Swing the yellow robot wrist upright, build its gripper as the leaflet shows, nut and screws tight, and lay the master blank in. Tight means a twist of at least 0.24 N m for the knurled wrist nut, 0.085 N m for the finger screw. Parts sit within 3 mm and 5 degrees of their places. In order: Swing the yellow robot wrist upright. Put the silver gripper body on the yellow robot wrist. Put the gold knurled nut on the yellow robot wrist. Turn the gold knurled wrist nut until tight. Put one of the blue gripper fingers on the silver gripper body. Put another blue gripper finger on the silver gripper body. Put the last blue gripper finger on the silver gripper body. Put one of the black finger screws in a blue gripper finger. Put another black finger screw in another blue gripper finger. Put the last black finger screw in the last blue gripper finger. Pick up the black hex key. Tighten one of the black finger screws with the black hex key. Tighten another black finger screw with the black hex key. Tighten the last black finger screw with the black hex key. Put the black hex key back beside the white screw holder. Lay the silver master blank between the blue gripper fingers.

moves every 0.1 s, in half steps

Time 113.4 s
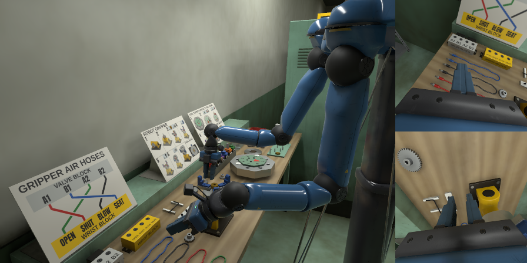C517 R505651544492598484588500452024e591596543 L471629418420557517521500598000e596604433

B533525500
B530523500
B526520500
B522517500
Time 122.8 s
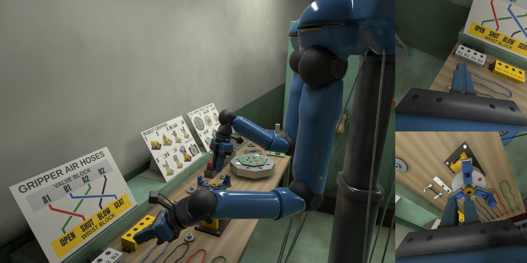C517 R512625515479597491557505418017e595603528 L451628409420557517521500598000e573604424

R389494533506484505510
R391510534507480504500
R398528533511478501500
R413552525511476497500
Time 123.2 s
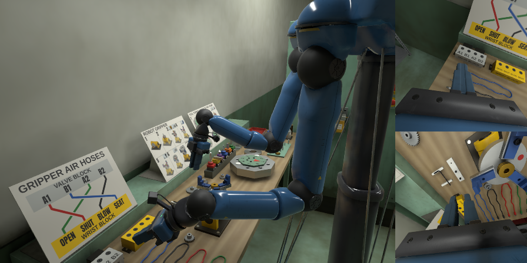C517 R488628523478597493568510427017e575599528 L450629410420557517521500598000e573604424

R430574518511476492500
R453592512510476489500
R475606505510476485500
R495612497508478484500
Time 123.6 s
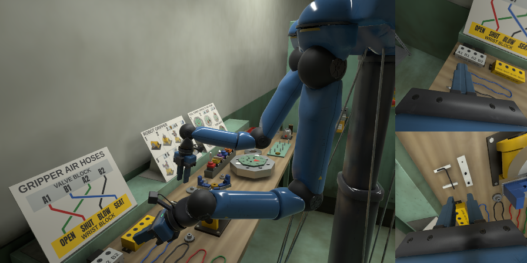C517 R477647526488599497581508442027e563594528 L451629409420557517521500598000e573604424

R511612492506480483500
R517604493505484487500
R514588494503490490500
R511552497
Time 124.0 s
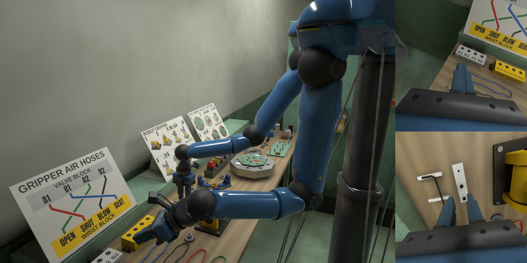C517 R479669524499600500588501452027e556590527 L451629409420557517521500598000e573604424

R505518498501498498500
hold
hold
R501524498
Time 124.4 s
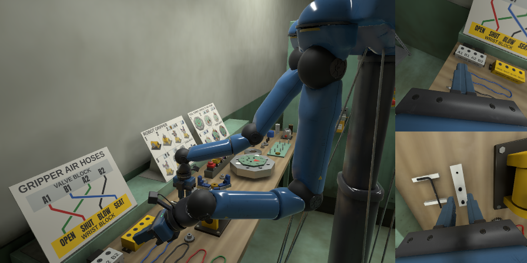C517 R479671524500600500588500453027e556590527 L451629410420557517521500598000e573604424

R498548499499500502500
R498546499
R498530499
R498524499
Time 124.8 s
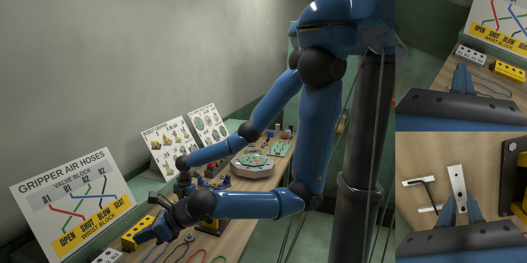C517 R479680524500600500588500453027e551586527 L451629409420557517521500598000e573604424

R500522500
hold
R500502500
hold
hold
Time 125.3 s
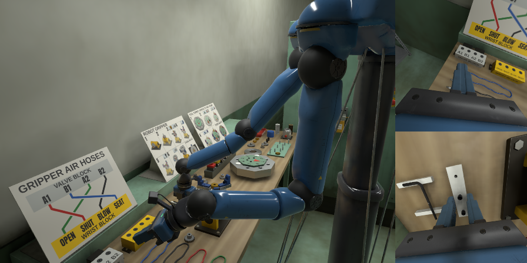C517 R479683524499600500588501453027e548584527 L451629409420557517521500598000e573604424

R500500500500500500473
hold
hold
hold
hold
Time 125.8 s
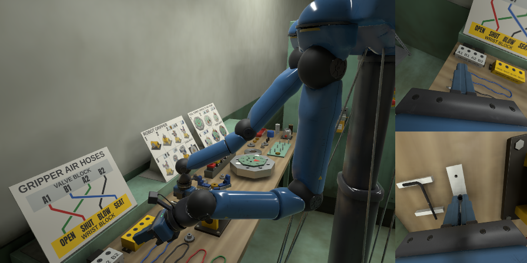C517 R479683524499600500588500453009e548584527 L451629409420557517521500598000e573604424

hold
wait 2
R502486501
R500470500
R500450500
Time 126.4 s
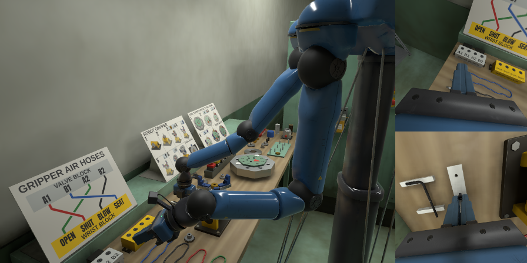C517 R479680524499600500588501453009e551587527 L451629409420557517521500598000e573604424

R500436496498494499500
R489436477499464497500
R475438456501432498500
R475436440501418498500
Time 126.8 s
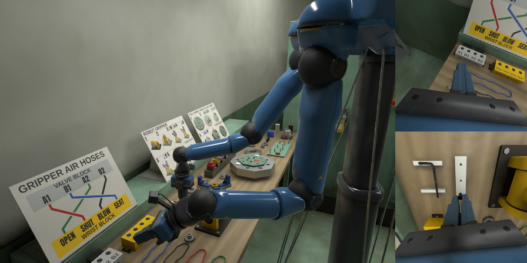C517 R476666519500600500598500478009e553588525 L451628410420557517521500598000e573604424

R484434431501416498500
R490434427500418500500
R493434427498418499500
R493436431498416499500
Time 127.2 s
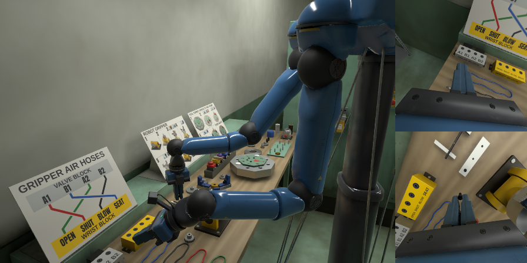C517 R473652503501600500592500540009e551586518 L451629409420557517521500598000e573604424

R492444442499420502500
R495468466499452502500
R499490488500484500500
hold
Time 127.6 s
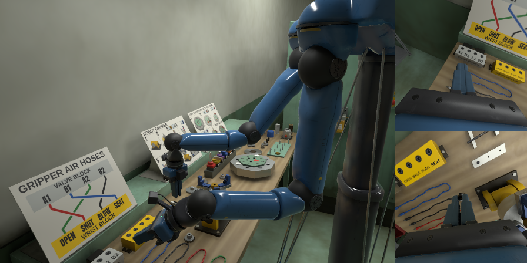C517 R472644495500600500570500571009e550584515 L451629409420557517521500598000e573604424

hold
hold
hold
hold
R499500502
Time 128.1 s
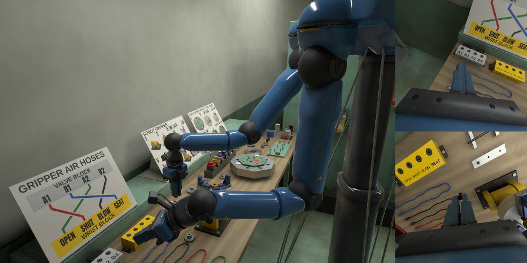C517 R472644495500600500570500571009e550584515 L451629409420557517521500598000e573604424

hold
hold
hold
B500500499
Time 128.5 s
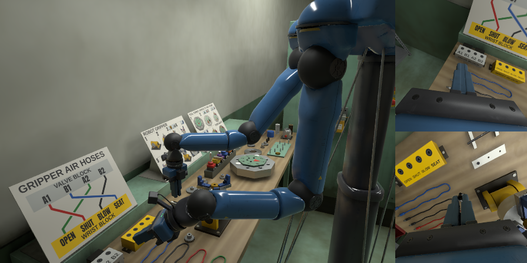C517 R472644496500600500570500571009e550584515 L451629410420557517521500598000e573604424

B500500490
B500500473
R502500501 B500500456
R501500503498500499500 B500500445
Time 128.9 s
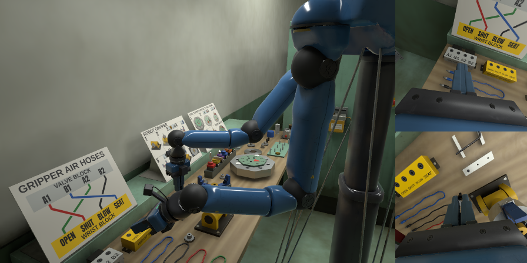C517 R475644508500600500577500564009e553584519 L445629425422557525531500595000e570604427

B500500442
R501500503 B500500444
B500500454
B500500470
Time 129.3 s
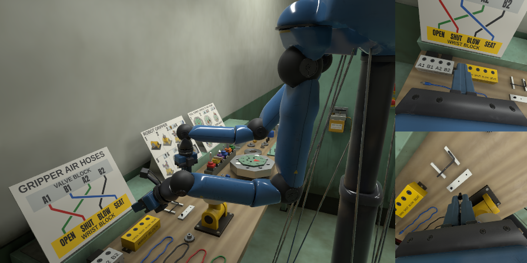C517 R483645529500600499586500551009e562584528 L440629451427557536545501590000e563604434

B500500487
hold
hold
hold
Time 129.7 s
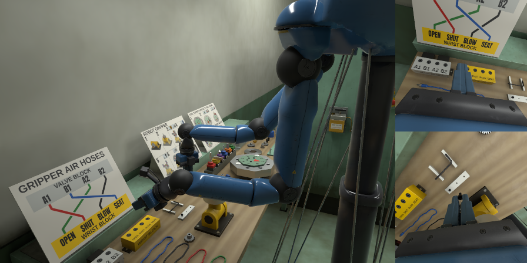C517 R483645530500600500586500550009e563584529 L440629453427557537546500589000e562604435

hold
R502496501501498503500
R507472490501490516500
R514448480501482530500
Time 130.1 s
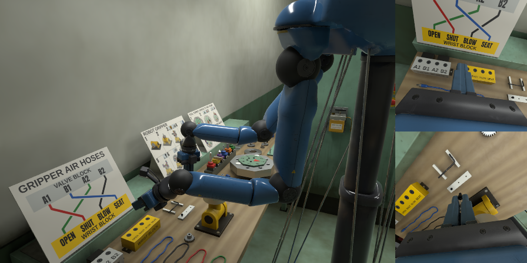C517 R484641529492600500583507555009e566587529 L440629453427557537546500589000e562604435

R523434473501476534500
R539426464502472530500
R554430451504468522500
R568450442507462504500
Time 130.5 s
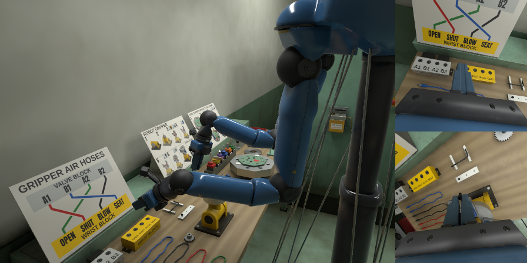C517 R494626520473596498566521572009e583596526 L440628453427557537546500589000e562604435

R570480442509460482500
R557528455508462462500
R537562472508468454500
R515560488504480471500
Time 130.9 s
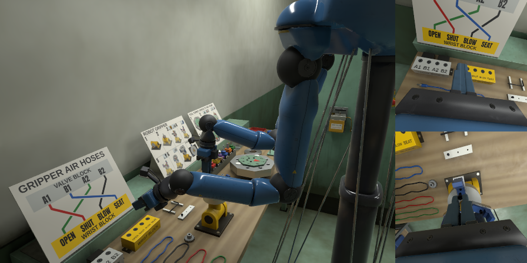C517 R504633512498600500548501588009e582596523 L440629453427557537546500589000e562604435

R504540497501492489500
R502518501
hold
hold
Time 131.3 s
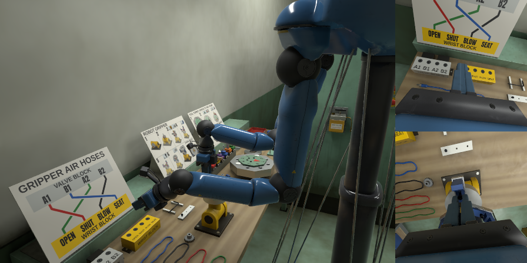C517 R504637512500600500547500588009e581595523 L440629453427557537546500589000e562604435

hold
hold
hold
R497500501
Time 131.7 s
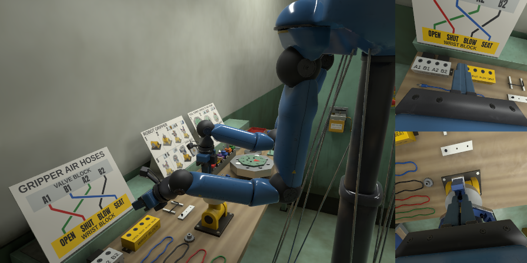C517 R504637512500600500547500588009e581595523 L440629453427557537546500589000e562604435

R497500501
hold
R501498498
hold
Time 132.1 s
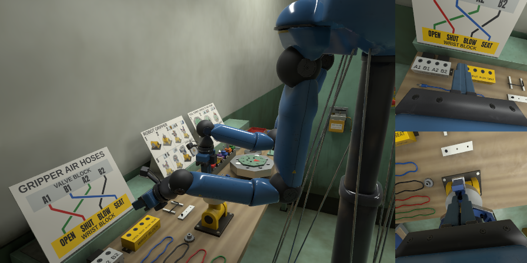C517 R504636512500600500547500588009e581595523 L440629453427557537546500589000e562604435

R500500500
hold
R502504501498502499500
R502506501
R502508501
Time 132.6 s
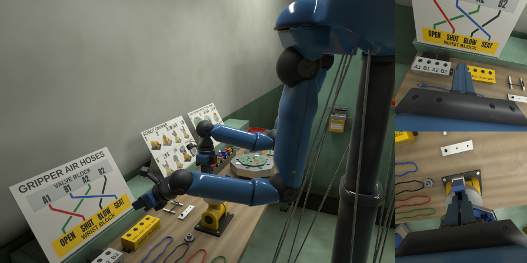C517 R504637512501600499548501588009e581595523 L440629453427557537546500589000e562604435

R500508500
R500508500
R500506500
hold
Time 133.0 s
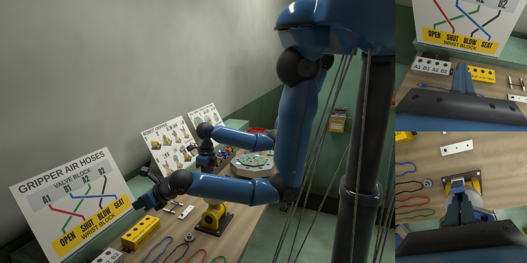C517 R504639512501600499548501588009e581595523 L440629453427557537546500589000e562604435

hold
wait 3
R503498499
hold
hold
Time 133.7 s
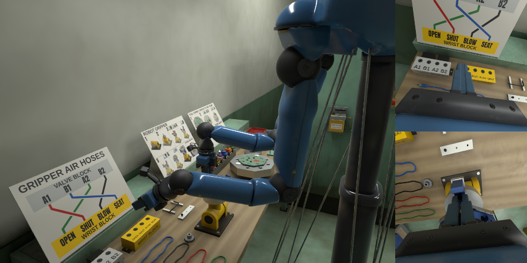C517 R504639512500600499548501588009e582595523 L440629453427557537546500589000e562604435

R500506500
R500514500
hold
hold
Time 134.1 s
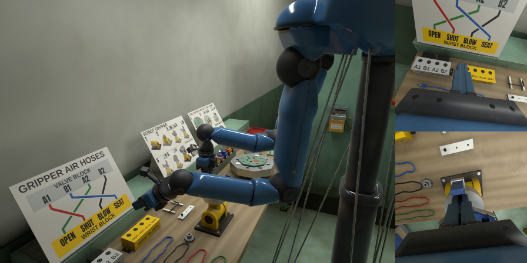C517 R504641512501600499547501588009e582596523 L440629453427557537546500589000e562604435

hold
R502500501501500498515
R502500501501500498508
hold
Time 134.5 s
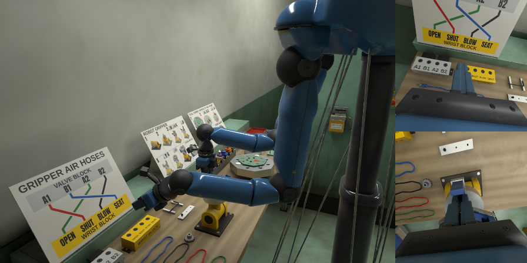C517 R504641512501600499547500588011e582595523 L440629453427557537546500589000e562604435

hold
hold
hold
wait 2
R500486500 L521522542480526494500
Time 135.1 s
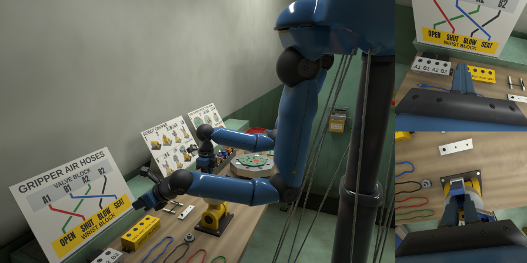C517 R504641512501600499548500588017e582595523 L440629453427557537546500589000e562604435

R500468500501500503500 L543546583463554488500
R500444500498500513500 L550554595457564487500
R501428507497500523500 L552556596459566488526
R501444547504502527500 L553554594461568489500
